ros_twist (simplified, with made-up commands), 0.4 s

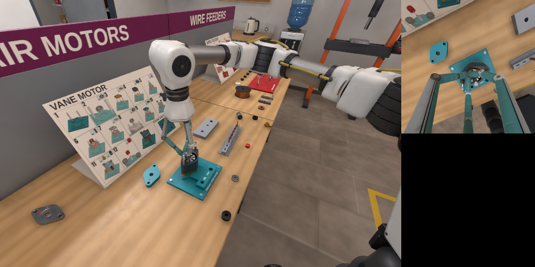R 533 -275 954, -5 -2 -100, -99 -16 5, 0, tips 0 -5 199, 6 4 199, -6 4 199. Base. Camera 463 168 1377, 3 -79 -61, -100 -6 4

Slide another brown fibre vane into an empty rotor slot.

twist: {linear: {x: -0.001, y: -0.001, z: -0.016}, angular: {x: 0.00, y: 0.00, z: 0.00}}
gripper: {position: 0.000}
thumb: {thumb_x: 0.000, thumb_y: -0.004, thumb_z: 0.003}
index: {index_x: 0.006, index_y: 0.005, index_z: 0.005}
middle: {middle_x: -0.007, middle_y: 0.006, middle_z: 0.005}
cmd_vel: {linear: {x: 0.000, y: 0.000}, angular: {z: 0.000}}
